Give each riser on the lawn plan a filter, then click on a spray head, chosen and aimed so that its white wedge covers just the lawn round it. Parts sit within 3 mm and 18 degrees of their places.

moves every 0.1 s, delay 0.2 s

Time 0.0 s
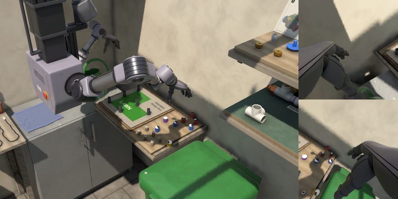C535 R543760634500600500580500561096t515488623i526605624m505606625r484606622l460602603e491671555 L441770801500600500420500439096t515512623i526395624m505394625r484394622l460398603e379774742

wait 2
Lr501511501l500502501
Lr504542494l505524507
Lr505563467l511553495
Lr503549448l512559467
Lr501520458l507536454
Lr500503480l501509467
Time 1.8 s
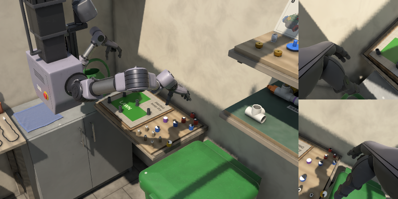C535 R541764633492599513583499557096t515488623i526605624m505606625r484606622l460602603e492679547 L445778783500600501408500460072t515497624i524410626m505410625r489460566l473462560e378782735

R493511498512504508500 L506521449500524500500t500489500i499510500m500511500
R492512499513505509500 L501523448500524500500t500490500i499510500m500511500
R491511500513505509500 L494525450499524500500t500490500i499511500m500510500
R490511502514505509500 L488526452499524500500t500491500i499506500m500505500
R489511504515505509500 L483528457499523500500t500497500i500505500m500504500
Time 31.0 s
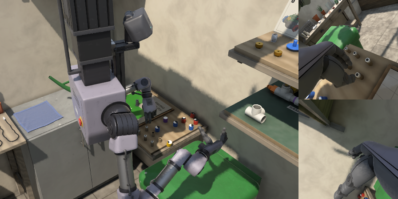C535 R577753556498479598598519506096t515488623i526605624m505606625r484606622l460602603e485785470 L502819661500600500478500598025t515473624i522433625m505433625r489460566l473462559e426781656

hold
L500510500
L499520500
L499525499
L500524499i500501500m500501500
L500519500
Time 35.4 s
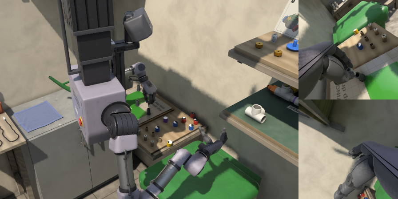C535 R577753556498479598598519506096t515488623i526605624m505606625r484606622l460602603e485785470 L505812698500600500432500573008t515465624i521442625m505443625r488458557l472460551e422762676

L500510500
L500510500
L500512500
L500514500
L500514500
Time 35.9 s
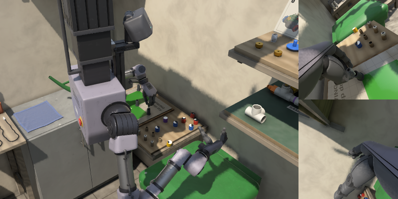C535 R577753556498479598598519506096t515488623i526605624m505606625r484606622l460602603e485785470 L505817698500600500432500573008t515465624i521442625m505443625r488458557l472460551e424765674

L500513500
L500510501
L500506501t500493498m500504499r500500499
Lt500497499i500501499m500501500
L499502500t500499500i500499500m500499501r500500501
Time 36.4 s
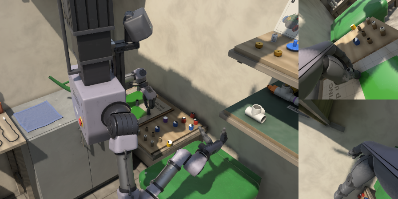C535 R577753556498479598598519506096t515488623i526605624m505606625r484606622l460602603e485785470 L505823698500600500432500573008t515465624i521442625m505443624r488458557l472460551e425767672

Lt500500499r500500501
Lt500500499i500499501m500498501
Lt500501500i500498500m500497501
Lt500502500i500497500m500495501
Lt500503500i500497500m500493501
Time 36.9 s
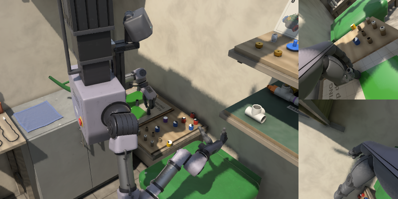C535 R577753556498479598598519506096t515488623i526605624m505606625r484606622l460602603e485785470 L505823698500600500432500573011t515468624i522440626m505443624r488458557l472460551e425768672

Lt500502500
Lt500501500i500499500m500493502
Lt500499500
Lm500494503
Lm500494503
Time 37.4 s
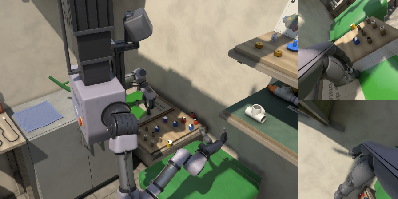C535 R577753556498479598598519506096t515488623i526605624m505606625r484606622l460602603e485785470 L505823699500600500432500573017t515470624i522437625m505439624r488458557l472460551e425768672

hold
Lm500493503
L500500498t500502500i500498500m500491503r500500501l500500501
L500491497t500503500i500496500m500488503r500502504l500501504
L500483493t500503500m500494501r500501505l500501504
L498483480500501500500m500502499r500501505l500501504
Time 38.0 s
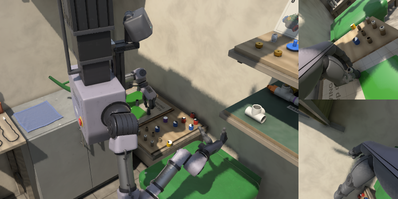C535 R577753556498479598598519506096t515488623i526605624m505606625r484606622l460602603e485785470 L505823698500600500432500573019t515470624i522437625m505435625r488458557l472460551e425767672

L497490463r500501505l500501504
L496496450500502500500m500504499l500501503
L496497447500502500500l500501503
L496498447499503500500r500500501
L496500446499503500500
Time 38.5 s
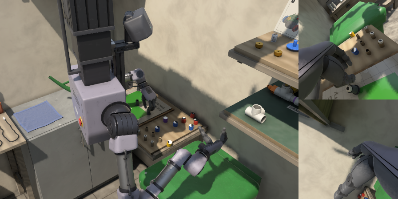C535 R577753556498479598598519506096t515488623i526605624m505606625r484606622l460602603e485785470 L503816682500600501434499575025t515472624i522433625m505433626r489460565l473462558e414766670

L496502446499503500500
L496502447
L496503450500502500500
L497505455500502500500
L498506464
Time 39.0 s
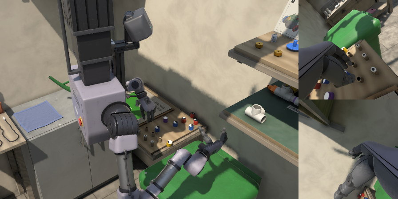C535 R577753556498479598598519506096t515488623i526605624m505606625r484606622l460602603e485785470 L501817653500600500437500578024t515472624i522433625m505433625r489460566l473462560e410779652

L498506473499501500500
L499504486
hold
hold
hold
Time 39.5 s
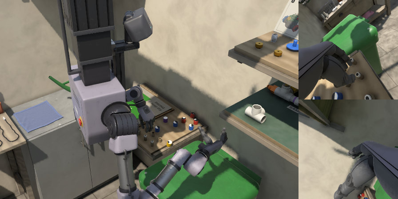C535 R577753556498479598598519506096t515488623i526605624m505606625r484606622l460602603e485785470 L500819639500600500439501579024t515472624i522433625m505433625r489460566l473462560e412787636

L500510500
L500520500
L500525500
L499524500i500502500m500502500
L500519500i500501500m500501500
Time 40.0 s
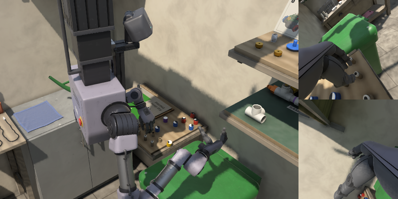C535 R577753556498479598598519506096t515488623i526605624m505606625r484606622l460602603e485785470 L500823639500600499439501579024t515472624i522433625m505433625r489460566l473462560e413788634

L500513500t500496499i500503499m500503499r500500499l500500499
L500506500t500500501i500502500m500502500r500500501l500501500
Lt500500501i500499500m500501500r500500501
Lt500498500i500502500m500502500r500500499
L500500500t500499500i500501500m500501500r500500499
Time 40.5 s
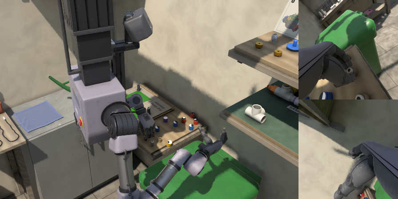C535 R577753556498479598598519506096t515488623i526605624m505606625r484606622l460602603e485785470 L500832639500600500439501579020t515471624i522436625m505436625r489460566l473463559e413789629

Lt500496500i500504500m500504500
Lt500496500i500504500m500505500r500500501
Lt500495500i500505500m500505500
Lt500495500i500505500m500505500
Lt500499500i500501500m500501500
Lt500494498i500502499m500502498r500500499l500499499
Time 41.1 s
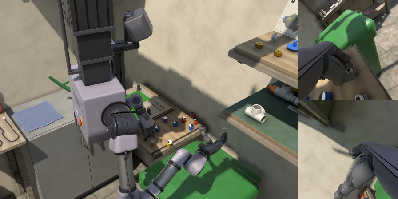C535 R577753556498479598598519506096t515488623i526605624m505606625r484606622l460602603e485785470 L500832639500600500439501579012t515467625i522440625m505441625r489460566l473463560e413789629

Lt501493497m500503498r500500497l500500498
Lt501491497i500505498m500505498l500500497
Lt501491497m500506498r500500497
Lt500491498i500506499r500500497l500500498
Lt501489497i500506498m500507497r500500497l500500498
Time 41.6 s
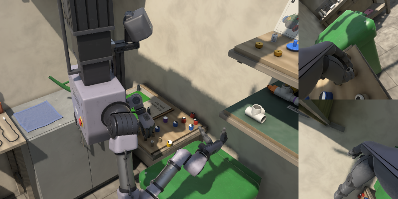C535 R577753556498479598598519506096t515488623i526605624m505606625r484606622l460602603e485785470 L500832639500600500439501579009t515465624i522441625m505442625r489460564l473463558e413789629

hold
L500499500r500499497l500500498
L500490500
L500479502r500499497l500499498
L499468509
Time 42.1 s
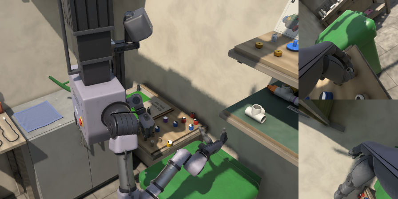C535 R577753556498479598598519506096t515488623i526605624m505606625r484606622l460602603e485785470 L500831639500600500439501579008t515465624i521442625m505442625r489460560l473463555e413789629

L497464517
L494468531r500499499l500499498
L492477542
L491484550
L491489552500500500500
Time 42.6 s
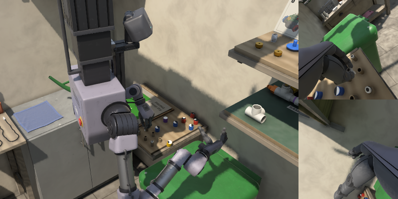C535 R577753556498479598598519506096t515488623i526605624m505606625r484606622l460602603e485785469 L498815648500600500439500579008t515465624i521442625m505443625r488458556l473461552e406774657

L491492553r500499500l500499500
L492494552
L491496553
L491497552
L491498553
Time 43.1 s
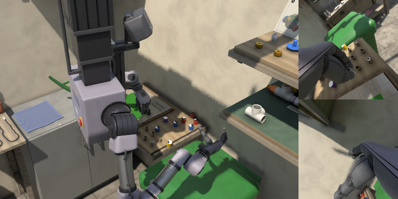C535 R577753556498479598598519506096t515488623i526605624m505606625r484606622l460602603e485785470 L494810676500600500439500579008t515465624i521442625m505443625r488457556l472460551e404746681

L491500551
L491501552
L491502552
L491503549
L492504544
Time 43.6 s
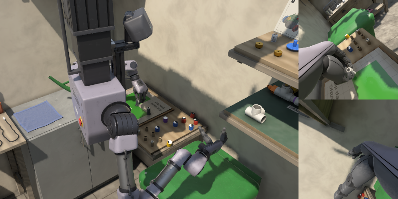C535 R577753556498479598598519506096t515488623i526605624m505606625r484606622l460602603e485785470 L489810704501600500439501579008t515465624i521442625m505443625r488457556l472460551e411746684

L494505536
L496505526
L498504514
hold
hold
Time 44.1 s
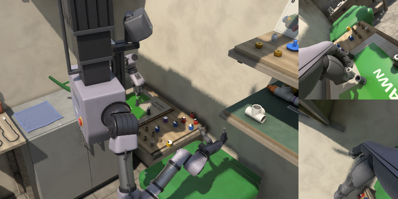C535 R577753556498479598598519506096t515488623i526605624m505606625r484606622l460602603e485785470 L486812723501600499439501579008t515465624i521442625m505443625r488457556l472460551e423752684

hold
L499504500
L499508500
L499511500
L500511500
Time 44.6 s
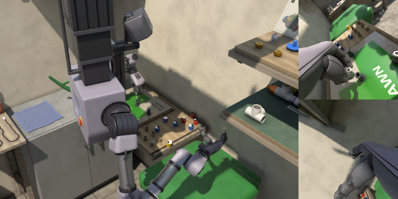C535 R577753556498479598598519506096t515488623i526605624m505606625r484606622l460602603e485785470 L486812723500600500439500579008t515465624i521442625m505443625r488457556l472460551e423752684

L500512500
L500514500
L500515500
L500514500
L500509500
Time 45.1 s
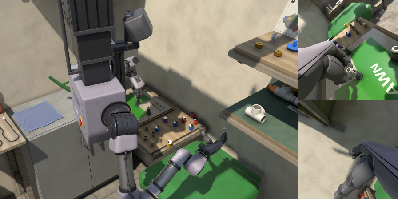C535 R577753556498479598598519506096t515488623i526605624m505606625r484606622l460602603e485785470 L486820723500600500439500579008t515465624i521442625m505443625r488457556l472460551e427756681

L500505500t501492498i500504499m500505498
L499503500t500497499i500501500m500501500
Lt499500500i500499500m500499501
Lt500500499
Lt500500499i500499500m500498501
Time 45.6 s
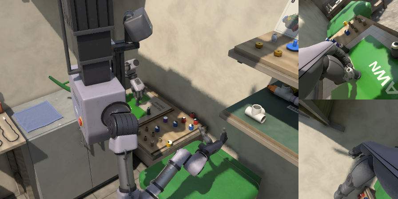C535 R577753556498479598598519506096t515488623i526605624m505606625r484606622l460602603e485785470 L486823723500600500439500579009t515466624i521442625m505443624r488457556l472460551e428757681

Lt500500499i500499500m500497501
Lt500502500i500497500m500495501
Lt500503500i500497500m500494501
Lm500493502
Lt500501500m500493502
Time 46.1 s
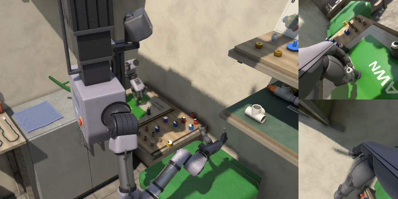C535 R577753556498479598598519506096t515488623i526605624m505606625r484606622l460602603e485785470 L486823723500600500439500579012t515468624i522440625m505442624r488457556l472460551e428757681

Lm500493503
Lt500499500m500493503
Lm500493503
hold
Lm500493503
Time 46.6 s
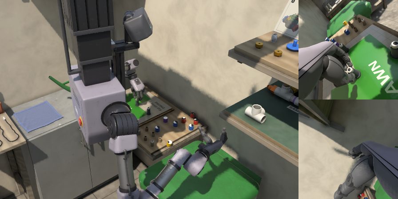C535 R577753556498479598598519506096t515488623i526605624m505606625r484606622l460602603e485785470 L486823723500600500439500579017t515470624i522437625m505440624r488457556l472460551e428757681

Lm500493504
Lt500501500i500499500m500491504
L501494497t500503500i500496500m500487503r500502504l500501504
L502485493m500486503r500503507l501502505
L505483480t500503500m500497500r500503507l501502506
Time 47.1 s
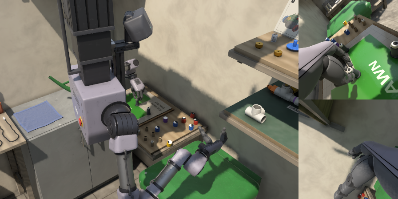C535 R577753556498479598598519506096t515488623i526605624m505606625r484606622l460602603e485785470 L485823724500600500439500579017t515470624i522437625m505439624r488457556l472460551e428757681

L509488464m500505498r500501505l500501504
L512495450m500506498r500500503l500500503
L514498445m500504499
L514498444r500500501
L514499444r500500501
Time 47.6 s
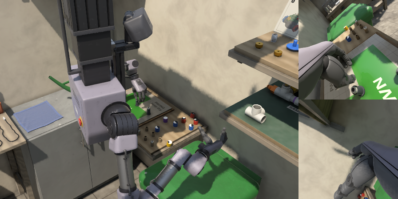C535 R577753556498479598598519506096t515488623i526605624m505606625r484606622l460602603e485785470 L490817707500600501439499579026t515473624i522434625m505432625r489460565l473462559e413753680

L514500445
L515500444
L515500444
L514500446
L514500446
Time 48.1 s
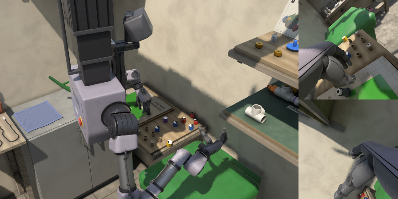C535 R577753556498479598598519506096t515488623i526605624m505606625r484606622l460602603e485785470 L497816677500600501439499579025t515473624i522433625m505433625r489460566l473462559e408762672

L514501445
L515502445
L515503445
L514503448
L512504450
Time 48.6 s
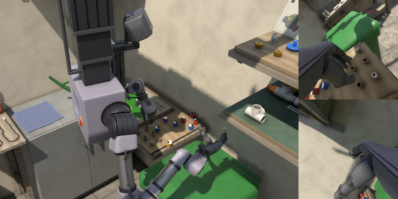C535 R577753556498479598598519506096t515488623i526605624m505606625r484606622l460602603e485785470 L504817649500600500439500579025t515473624i522433625m505433625r489460566l473462559e417786643

L510505458
L508505469
L505503483
L502501494
hold
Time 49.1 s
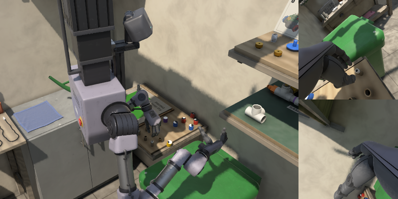C535 R577753556498479598598519506096t515488623i526605624m505606625r484606622l460602603e485785470 L509819628500600500439500579025t515473624i522433625m505433625r489460566l473462559e430794612

hold
L500510500
L500520499
L500525499
L500524499i500501500m500502500
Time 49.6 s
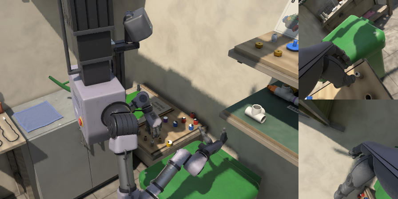C535 R577753556498479598598519506096t515488623i526605624m505606625r484606622l460602603e485785470 L509821627500600500439500579025t515473624i522433625m505433625r489460566l473462559e431794609

L500519500t500497500i500503500m500503500
L500512500m500503500
L500506500t500501500i500499500m500501500
L500502500t500496499i500502499m500503499r500500499
Lt500500501i500501500m500501500r500501500
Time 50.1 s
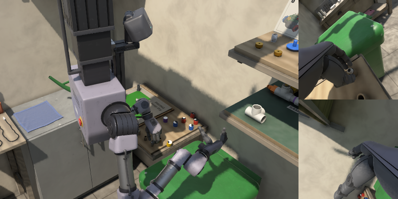C535 R577753556498479598598519506096t515488623i526605624m505606625r484606622l460602603e485785470 L509831626500600500439500579021t515471624i522436625m505436625r489460566l473462559e429794607

Lt500497500i500503500m500502500r500500501
Lt500497501i500503501m500504501r500500501
L500500500t500496500i500504500m500505500
Lt500496500i500504500m500505500
Lt500495500m500500499
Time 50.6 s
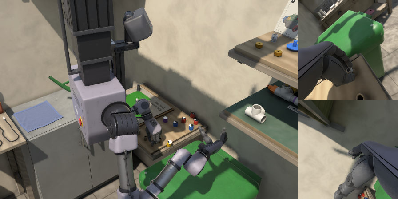C535 R577753556498479598598519506096t515488623i526605624m505606625r484606622l460602603e485785470 L509832626500600500439500579014t515468624i522439625m505440626r489460567l473462559e429794607

Lt500497499i500501500m500502499r500500499
Lt501493498i500503499m500504498r500500497l500500499
Lm500505498l500500497
Lt500493498i500505498m500505498r500500497
Lr500500497l500500498
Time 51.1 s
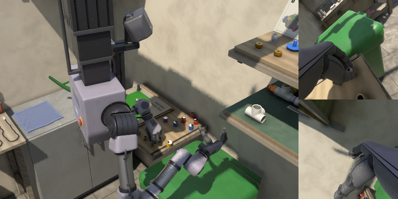C535 R577753556498479598598519506096t515488623i526605624m505606625r484606622l460602603e485785470 L509832626500600500439500579010t515466624i522440625m505441625r489460565l473462559e429794607

Lr500500497l500500498
Lt501492498m500506498r500500497l500500498
Lt501491497i500504499r500500497l500500498
L500499500t501489497i500505499m500507498r500499497l500499498
L500490500l500499498
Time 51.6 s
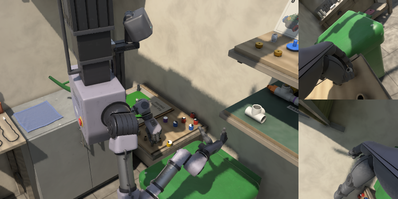C535 R577753556498479598598519506096t515488623i526605624m505606625r484606622l460602603e485785470 L510832626500600500439500579009t515465624i521441625m505442625r489460560l473462555e429794607

L500479502t501492498r500499498l500499498
L498469511500498500500t501494498i500504498m500505497r500499499
L497466522500495501500i500503499r500499499l500499499
L494472536500489501500t501492498i500503499m500504498r500498499
L493481546500482500500t501491497i500504499
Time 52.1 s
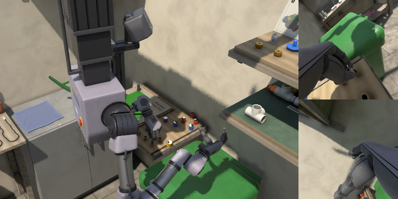C535 R577753556498479598598519506096t515488623i526605624m505606625r484606622l460602603e485785470 L509824628500600500438500578008t515465624i521442625m505443626r488459557l473461552e429794610

L491487551499478500500t501490497m500505498
L491490552499475499500t501489497m500506498
L492492552500474499500t501490497i500505499
L492494553500473499500i500505498
L492496553500474500500m500506497
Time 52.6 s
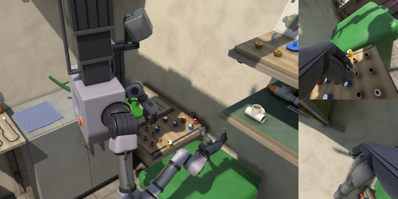C535 R577753556498479598598519506096t515488623i526605624m505606625r484606622l460602603e485785469 L505813654499600500414500550008t515465624i521441625m505442626r488457556l472460551e407778652

L491497554501474500500
L491497555501474499500
L491497554501474499500
L491498554501474500500
L492499553501474500500
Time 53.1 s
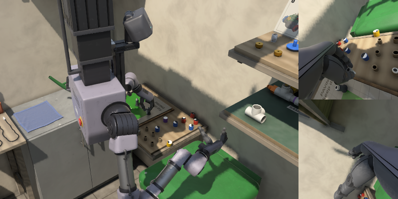C535 R577753556498479598598519506096t515488623i526605624m505606625r484606622l460602603e485785469 L501811682500600500400500505008t516465624i521441625m505443625r488457556l472460551e397751674

L491500554501474500500
L491500555501473500500
L491500554501474500500
L491501554501473500500
L491501555501473500500
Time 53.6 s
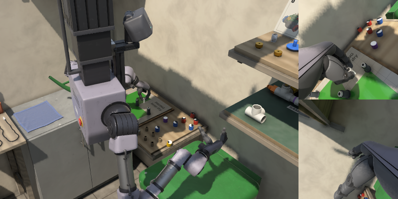C535 R577753556498479598598519506096t515488623i526605624m505606625r484606622l460602603e485785470 L497810710500600500409499459008t516465624i521441625m505443625r488457556l472460551e398743680

L491502553501474500500
L491502553501474500500
L491503554501473501500
L491503553500474501500
L492504552500476500500
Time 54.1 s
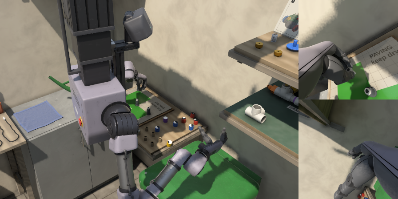C535 R577753556498479598598519506096t515488623i526605624m505606625r484606622l460602603e485785470 L493810739501600500438500422008t516465624i521441625m505443625r488457556l472460551e409755677

L492504550501480501500
L493505545501485501500t500490497l500499499
L495506536501491501500
L496506525
L498505513
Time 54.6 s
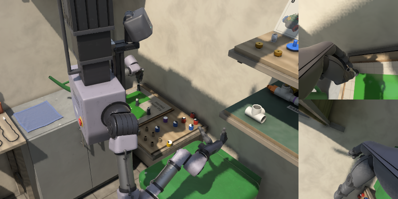C535 R577753556498479598598519506096t515488623i526605624m505606625r484606622l460602603e485785470 L489811765501600500469500405008t515465624i521441625m505443625r488457556l472460551e430761678

L500503503500500501500
Lt500492497i500504499m500505498
Lt500494498i500503499m500504498
Lt500493498
Ll500501501
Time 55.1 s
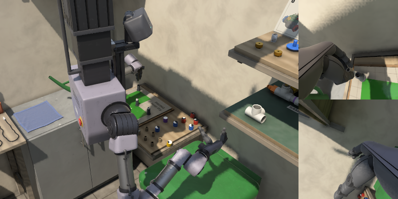C535 R577753556498479598598519506096t515488623i526605624m505606625r484606622l460602603e485785470 L488812770500600500470500404008t515465624i521442625m505443625r488457556l472459550e435761679

L500503500
L500507499
L500510499
L499511499
L500511500
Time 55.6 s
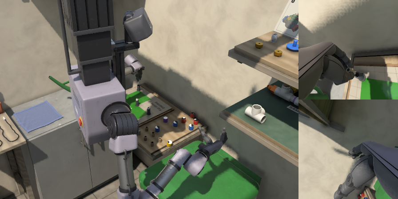C535 R577753556498479598598519506096t515488623i526605624m505606625r484606622l460602603e485785470 L488814770500600500470500404009t515465624i521442625m505442625r488457556l472460551e436762678

L500513500
L501514500
L500515499
L500512500
L500508500
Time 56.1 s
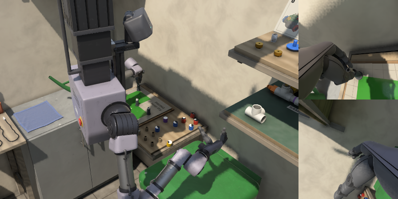C535 R577753556498479598598519506096t515488623i526605624m505606625r484606622l460602603e485785470 L488820770500600500470500404009t515465624i521442625m505442625r488457556l472460551e438763677

Lt500496499i500501500m500502499
Lt500499500i500499500m500499501
Lt500500499m500498501
Lt500500499i500499500
Lt500500499i500499500m500497501
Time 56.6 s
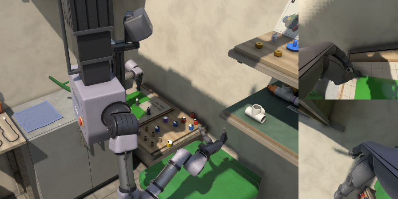C535 R577753556498479598598519506096t515488623i526605624m505606625r484606622l460602603e485785470 L488823770500600500470500405010t515467624i521441625m505443624r488457556l472460551e440764676

L500503499t500501500i500498500m500496501
Lt500502500i500497500m500494502
Lt500502500i500498500m500493502
Lm500492503
Lt500500501m500491503
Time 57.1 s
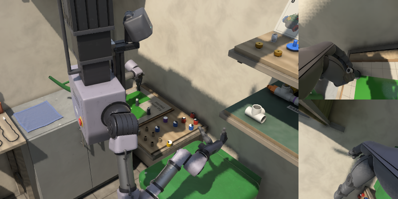C535 R577753556498479598598519506096t515488623i526605624m505606625r484606622l460602603e485785470 L488823770500600500470500405014t515469624i522439625m505443623r488457556l472460551e440764676

Lt500499500m500491504
hold
Lm500491504
hold
Lm500491504
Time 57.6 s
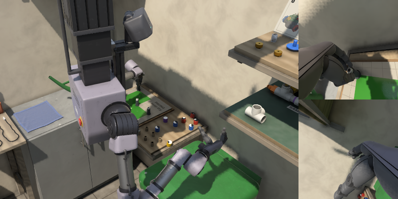C535 R577753556498479598598519506096t515488623i526605624m505606625r484606622l460602603e485785470 L488823770500600500470500405016t515469624i522438625m505440624r488457556l472460551e440764676

L499502498t500502500i500499500m500489504
L499494497t500504500i500496500m500485504r500502504l500501503
L499485494m500484503r500503506l501502505
L500484480500501500500m500498499r500503507l501502506
L501489463500503500500i500498501m500506498r500501506l500501505
